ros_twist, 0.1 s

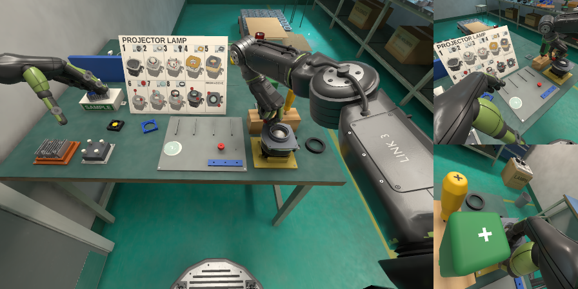R 563 -174 120, 0 -1 -100, -66 -75 1, 18, tips 14 31 124, 24 65 125, 7 64 125, -10 41 57, -21 41 52. L 441 293 287, -21 -53 -82, -93 36 1, 96, tips 15 12 123, 21 -106 124, 4 -106 125, -13 -107 122, -28 -104 102. Base. Head -1 51. Camera 100 1 554, 63 -1 -78, -2 -100 0

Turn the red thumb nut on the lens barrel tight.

right_twist: {linear: {x: 0.007, y: 0.002, z: -0.002}, angular: {x: -0.01, y: -0.04, z: -0.41}}
right_gripper: {position: 0.003}
right_thumb: {thumb_x: 0.000, thumb_y: 0.000, thumb_z: 0.000}
right_index: {index_x: 0.000, index_y: 0.000, index_z: 0.000}
right_middle: {middle_x: 0.000, middle_y: 0.000, middle_z: 0.000}
right_ring: {ring_x: 0.000, ring_y: 0.000, ring_z: 0.000}
right_little: {little_x: 0.000, little_y: 0.000, little_z: 0.000}
left_twist: {linear: {x: 0.000, y: 0.000, z: 0.000}, angular: {x: 0.00, y: 0.00, z: 0.00}}
left_gripper: {position: 0.096}
left_thumb: {thumb_x: 0.000, thumb_y: 0.000, thumb_z: 0.000}
left_index: {index_x: 0.000, index_y: 0.000, index_z: 0.000}
left_middle: {middle_x: 0.000, middle_y: 0.000, middle_z: 0.000}
left_ring: {ring_x: 0.000, ring_y: 0.000, ring_z: 0.000}
left_little: {little_x: 0.000, little_y: 0.000, little_z: 0.000}
cmd_vel: {linear: {x: 0.000, y: 0.000}, angular: {z: 0.00}}
head: {pan: 0.00, tilt: 0.00}
